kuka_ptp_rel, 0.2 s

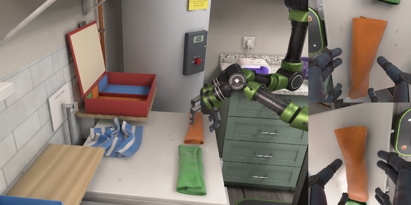R joints -32 -9 116 -30 -61 -144, 475 -51 52, 25 0 -97, -97 0 -25, 71, tips 0 -45 146, 12 44 147, -12 43 147. L joints -32 -9 116 -30 -61 -145, 478 53 56, 26 0 -97, 97 0 26, 71, tips 0 45 146, 12 -44 147, -12 -43 147. Torso joints 670. Base. Camera 557 1081 628, 11 -90 -42, -99 -13 1

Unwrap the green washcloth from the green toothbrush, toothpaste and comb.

R: PTP_REL {A1 0.47, A2 0.87, A3 1.39, A4 1.45, A5 -2.59, A6 -1.96}
R: GRIP(72.0)
L: PTP_REL {A1 0.87, A2 1.09, A3 1.51, A4 2.48, A5 -3.24, A6 -2.36}
L: GRIP(71.6)
